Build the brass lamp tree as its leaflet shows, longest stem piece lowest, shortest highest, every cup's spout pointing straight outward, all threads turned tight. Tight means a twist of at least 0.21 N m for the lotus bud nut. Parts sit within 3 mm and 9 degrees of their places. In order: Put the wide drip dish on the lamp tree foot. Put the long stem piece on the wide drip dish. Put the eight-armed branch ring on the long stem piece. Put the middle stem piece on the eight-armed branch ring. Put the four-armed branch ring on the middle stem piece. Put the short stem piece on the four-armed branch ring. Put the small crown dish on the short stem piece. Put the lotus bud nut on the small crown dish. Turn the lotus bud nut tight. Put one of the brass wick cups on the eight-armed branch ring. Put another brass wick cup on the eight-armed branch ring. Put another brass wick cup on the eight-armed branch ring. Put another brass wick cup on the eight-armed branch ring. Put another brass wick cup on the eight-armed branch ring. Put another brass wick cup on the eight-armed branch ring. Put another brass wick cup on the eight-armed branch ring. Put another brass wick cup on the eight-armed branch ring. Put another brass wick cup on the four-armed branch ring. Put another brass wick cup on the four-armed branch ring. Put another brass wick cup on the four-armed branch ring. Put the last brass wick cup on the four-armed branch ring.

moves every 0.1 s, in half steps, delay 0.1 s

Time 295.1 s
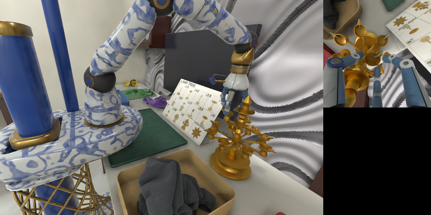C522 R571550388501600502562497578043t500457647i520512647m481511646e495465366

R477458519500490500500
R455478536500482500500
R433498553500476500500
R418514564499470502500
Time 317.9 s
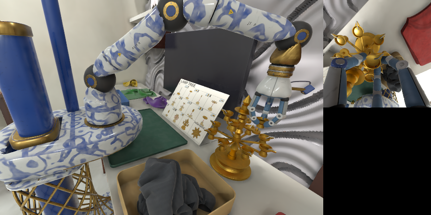C522 R584549356500600501435500424029t500464647i514508647m487508647e505474368

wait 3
R501500503
R501502507500498500500
R502504512
R503504514502498501500
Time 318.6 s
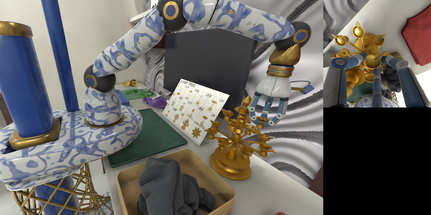C522 R584550357500600501436500423029t500464647i514508647m487508647e506474369

R504508512
R503512510499498502500
R500514504
R499514502
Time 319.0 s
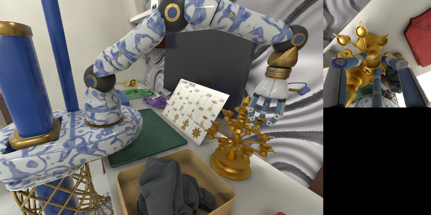C522 R585552359498600501437500422029t500464647i514508647m487508647e507476370

R498512499
R500510500
R500508500
R500506500
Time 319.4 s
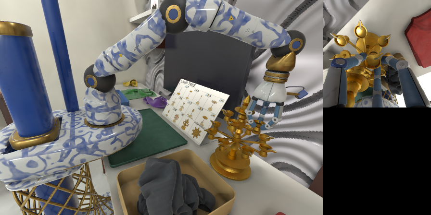C522 R585555359498600501437500422029t500464647i514508647m487508647e507476370

hold
hold
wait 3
Rt500498500i501501500m499501500
Rt500487500i509505500m491505500
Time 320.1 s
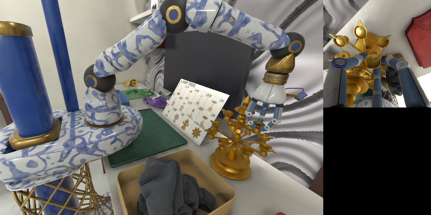C522 R585555359498600501437500422030t500464647i514508647m486509648e507476370

Rt500481499i510506499m490506499
Rt500485499i510505500m491505500
Rt500500499i502501500m498501500
Rt500508500i498499500m502498500
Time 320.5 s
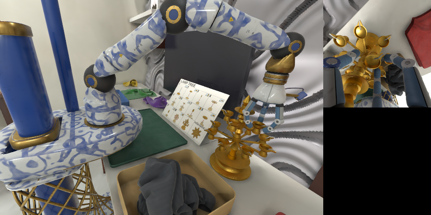C522 R585555359498600501437500422055t500448646i524514647m477514647e507476370

Rt500509501i496498500
hold
hold
Rt500501500
hold
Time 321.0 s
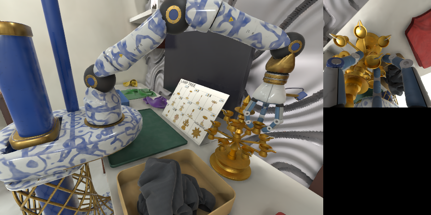C522 R585555359498600501437500422044t500457647i520512647m480512647e507476370

hold
R500484500
R500466500
R500444500503498499500
R497426503503498497500
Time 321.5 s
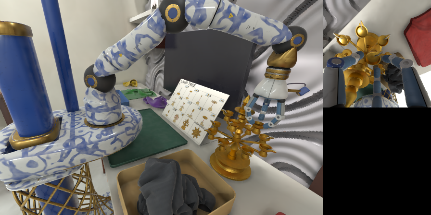C522 R585548359499600502438501422044t500457647i520512647m480512647e506475370

R486412514509494493500
R472408527513486490500e451450493
R456424540513480490500
R440450551511476494500
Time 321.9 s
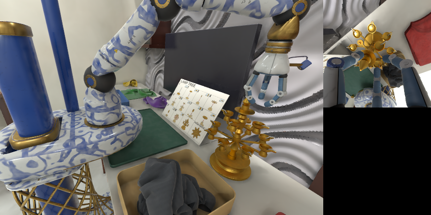C522 R579530365505599509446511417044t500457647i520512647m480512647e495464370

R423478561512466496500
R407502568512456498500
R402522570509450499500
R405534574507446499500
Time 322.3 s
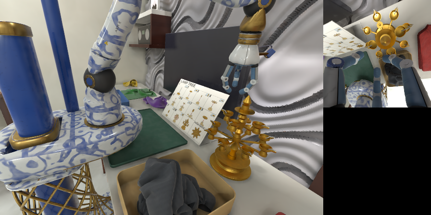C522 R560529379504598518474518405044t500457647i520512647m480512647e478452373

R407542574506446500500
R407544574508446501500
R409544575507446503500
R408546577506444502500
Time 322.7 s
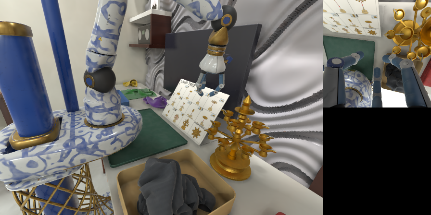C522 R540539396497597522514522404044t500457647i520512647m480512647e467447379

R410546578507444503500
R409546575507446505500
R411548576505446504500
R410546578505446504500
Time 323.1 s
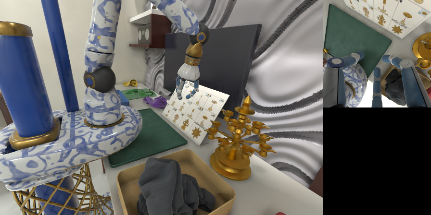C522 R517550414484596521555527421044t500457647i520512647m480512647e461445383

R409546575505446504500
R409546575503446503500e507502509
R409544575503448503500e513502510
R407542574502450501500e517504516
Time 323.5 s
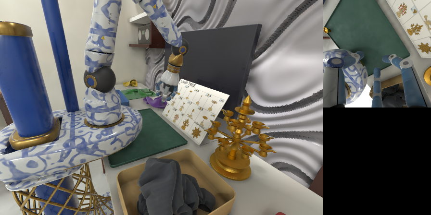C522 R496560430475596514581529449044t500457647i520512647m480512647e462445386

R403542573501452498500
R401540572501454498500
R401540572501454498500
R400542569502452496500
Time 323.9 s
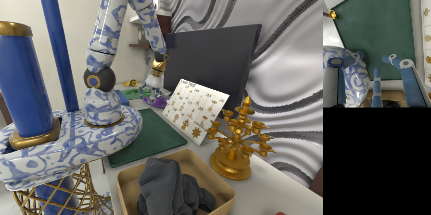C522 R477568443474596505594527477044t500457647i520512647m480512647e468447393

R396544565502452494500
R393544560501452492500
R391544550502448490500
R387544544505446489500
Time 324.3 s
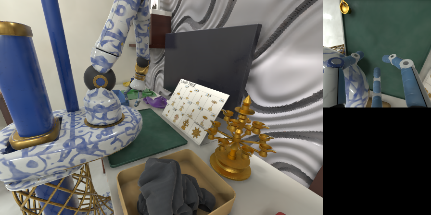C522 R454578455480598496597520515044t500457647i520512647m480511647e472452410

R383546537505444489500
R383546532507444488500
R383548532509442489500e432532591
R385546528509442489500e423536583
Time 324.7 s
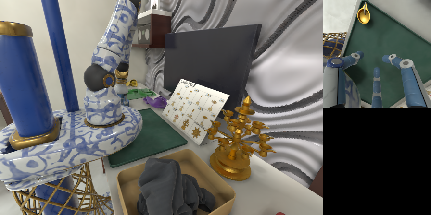C522 R429589463492599493583510555044t500457647i520512647m480511647e460458431

R394544528510446491500
R404538523512452492500
R430528517509464495500
R457518510505478498500
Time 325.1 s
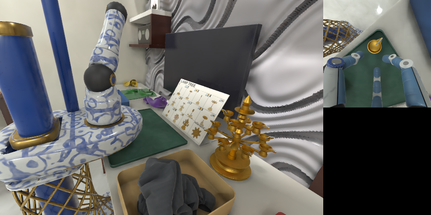C522 R407598468500600498557501582044t500457647i520512647m480511647e443466444

R481508505504490500500
hold
hold
hold
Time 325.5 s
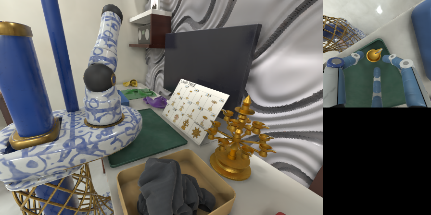C522 R406599469500600500554500584044t500457647i520512647m480511647e440466445

hold
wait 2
R500506500
R500512500500502500500
R499520502
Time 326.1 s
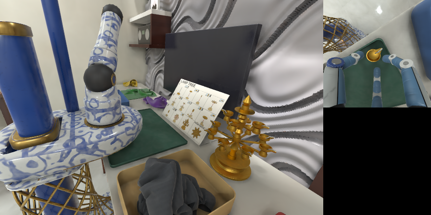C522 R406600469500600500555500584044t500457647i520512647m480511647e440467445

R501524503500502500500
R502524501
R501520498
R500514500
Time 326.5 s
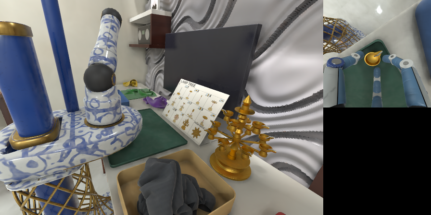C522 R406605469500600500556500583044t500457647i520512647m480511647e437470448

R500508500
hold
R500500500
hold
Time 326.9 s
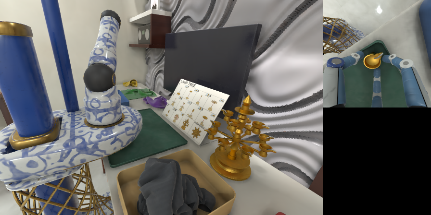C522 R406606469500600500556500583044t500457647i520512647m480511647e437471449

hold
Rt500509500i492495500m509495500
hold
hold
Rt500505500i495497499m505497499
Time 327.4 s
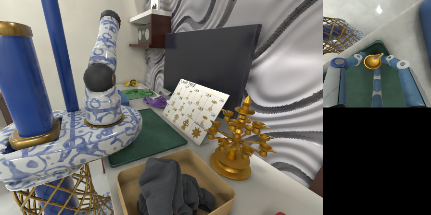C522 R406606469500600500556500583032t500463647i515509648m485508648e437471449

Rt500508498i492496497m507496497
Rt500510497i489494495m510495495
Rt500512496i487492493m512493493
Rt500513496i486490492m514492492
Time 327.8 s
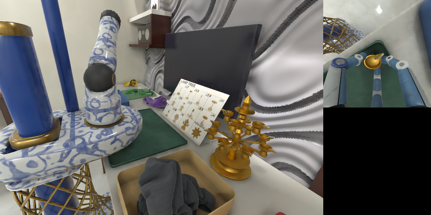C522 R406606469500600500556500583030t500465647i514509648m486509648e437471449

Rt500514495i484489490m515490490
hold
hold
hold
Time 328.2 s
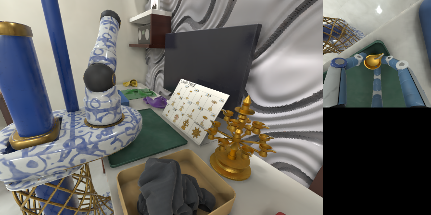C522 R406606469500600500556500583029t500464646i513509647m486508647e437471449

R501484498
R505466498500502500500
R524450495500508500500
R549440492497518501500
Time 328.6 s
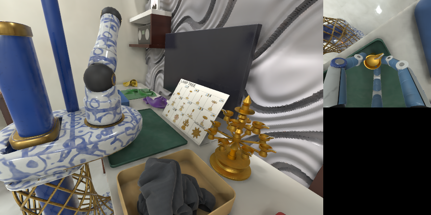C522 R408600468500600500558500581029t500464646i513508647m486508647e440466444

R579440487497528503500
R604448482497536503500
R619456477497540503500
R622462476497542503500e572470430
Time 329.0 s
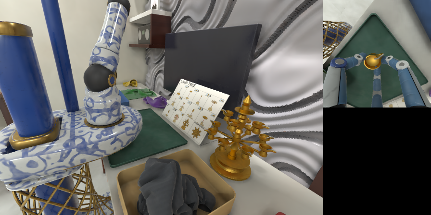C522 R429588465497600499577503564029t500464646i513508647m486508647e455456430

R622464476497542503500
R623466475497540503500
R621468469497538503500
R618468464497536501500
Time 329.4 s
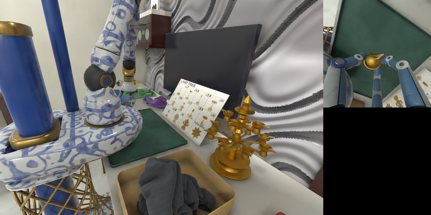C522 R456581459494600498592506538029t500464646i513508647m486508647e467451414

R617470457498530499500
R616470450498524499500
R613470447498522499500
R613468445499522497500
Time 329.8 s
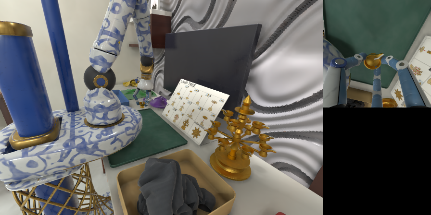C522 R481574449492600499598508518029t500464646i513508647m486508647e469448401

R611470444499520497500
R611470444499518497500
R612472442499518497500
R610472441499520497500
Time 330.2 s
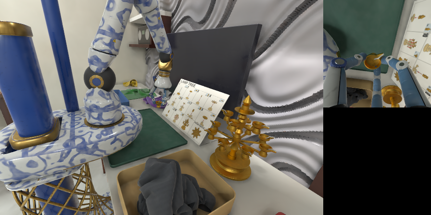C522 R506567437493600501600507503029t500464646i513508647m486508647e471448393

R612472442497520497500
R612472442497518497500
R612472442499518497500e541518474
R612472442499518497500
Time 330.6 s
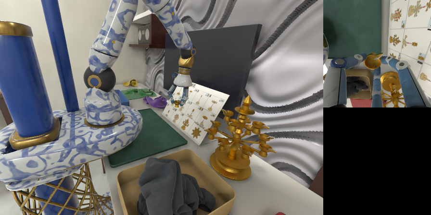C522 R531561424494600502599506489029t500464646i513508647m486508647e479451388

R612474442497520497500
R611476444498520495500
R610474443500518496500
R610474441499518497500
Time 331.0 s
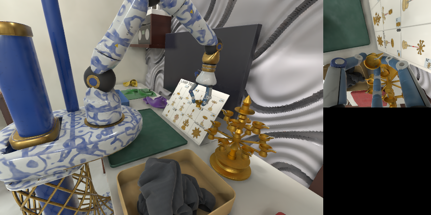C522 R555555412495600502597505474029t500464646i513508647m486508647e490458384

R610476441497520497500
R609478441497520497500
R606478435497522497500
R602482429498526495500
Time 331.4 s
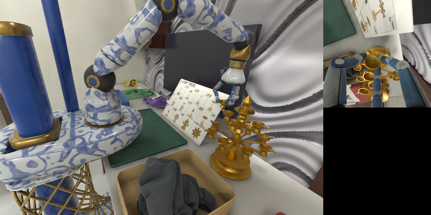C522 R579549398496600502591504459029t500464646i513508647m486508647e504470381

R585492424498530495500
R564500422498532495500
R539504436497528497500
R520506456497520497500
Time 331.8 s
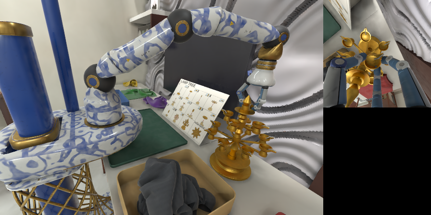C522 R594548382498600502580502440029t500464646i513508647m486508647e514484378

R506506479497510497500
hold
hold
R501498503
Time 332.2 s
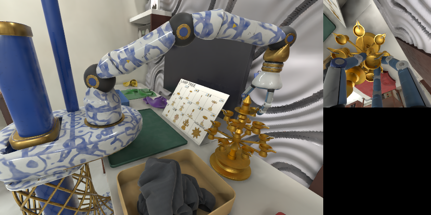C522 R595549379500600500577501436029t500464646i513508647m486508647e514484377

hold
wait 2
R497500501e495496491
R492502503501498498500
R488506502503498497500
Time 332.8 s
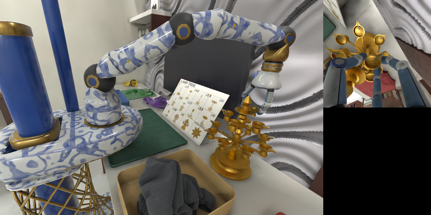C522 R595549380500600500577500437029t500464646i513508647m486508647e513483376

R488510504503498497500
R490512503
R495516502501498498500
R497516501
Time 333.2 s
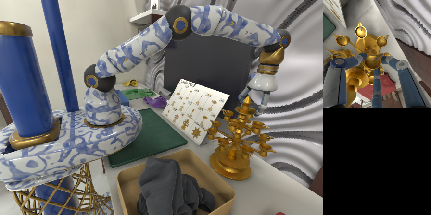C522 R592552380502600502578500438029t500464646i513508647m486508647e511479375

R498514499
R500510500
R500508500
hold
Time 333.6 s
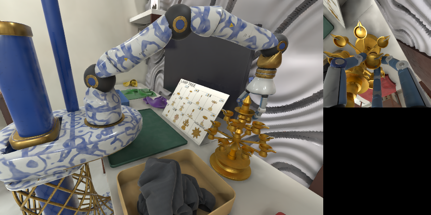C522 R592555380502600502579500438029t500464646i513508647m486508647e511480375

hold
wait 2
Rt500487500i508505500m492504500
Rt500481499i510506499m490506499
Rt500477498
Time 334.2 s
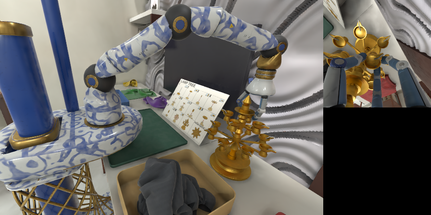C522 R592555380502600502579499438035t500459646i515509647m484509646e511480375

Rt500494499i505503500m495503500
Rt500507501i500499501m501500501
Rt500512502i498498501m503498501
Rt500509501i497498500
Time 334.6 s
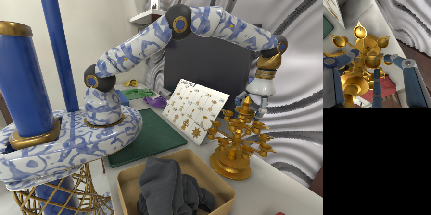C522 R592555380502600502579500438051t500450646i522513647m478513646e511480375

hold
hold
hold
R500484500
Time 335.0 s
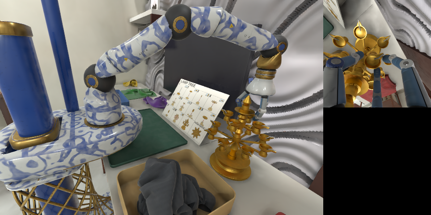C522 R592555380502600502579500438043t500457647i520512647m480511647e511480375

R500468500
R499452508498498499500
R496440520498494499500
R484442539499492497500
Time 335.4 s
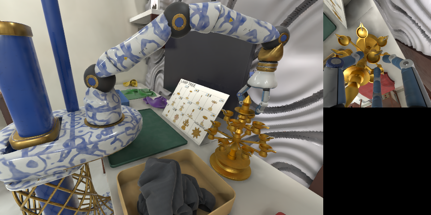C522 R592545382503600501580498440043t500457647i520512647m480511647e509477376

R468452558497492497500
R445464572498494499500
R424480579
R414492577499500502500
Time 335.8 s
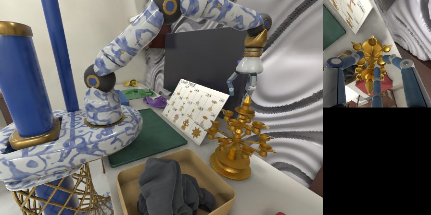C522 R580538397505600500582496443043t500457647i520512647m480511647e498464382

R407496579
R408500577500502504500
R406504576e444464516
R406506576500504504500
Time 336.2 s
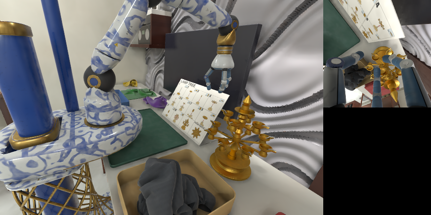C522 R557538416504600499582497443043t500457647i520512647m480511647e484454387

R405504574
R406504576503504503500
R406506576503504503500
R407506574
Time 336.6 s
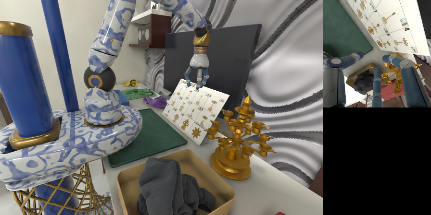C522 R536540432502600500580498440043t500457647i520512647m480511647e472448392

R407504574500502504500
R413504570502504505500
R426504560
R445504545501502503500
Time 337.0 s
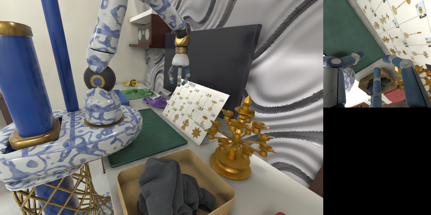C522 R519541445501600500579499439043t500457647i520512647m480511647e464446395

R465502529
R484500513
hold
R500500500
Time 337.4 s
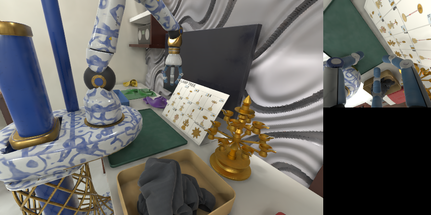C522 R514541449500600500579500438043t500457647i520512647m480511647e462445396

hold
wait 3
R488506513500494500500
R475512529500488500500
R459520548500480500500
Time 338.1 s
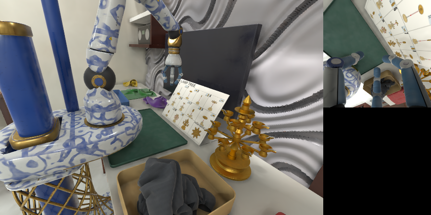C522 R513542451500600500581500441043t500457647i520512647m480511647e463446397

R446528562500472500500
R437532574500466500500
R431534580502464501500e526516532
R427536583502464501500e530520538
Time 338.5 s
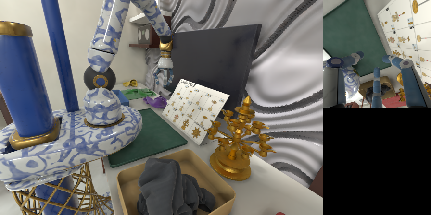C522 R500548465500600500592500460043t500457647i520512647m480511647e467448403

R428536581502464501500
R432534576502466501500
R443530565502470501500
R459522548502478501500
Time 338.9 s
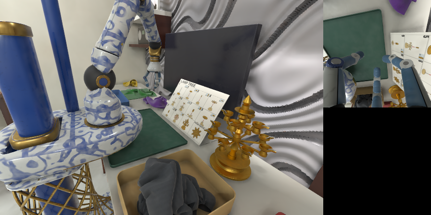C522 R485556482500600500599500485043t500457647i520512647m480511647e472454414

R473512530500486500500
R486504514
R497502503
R501500498502500501500
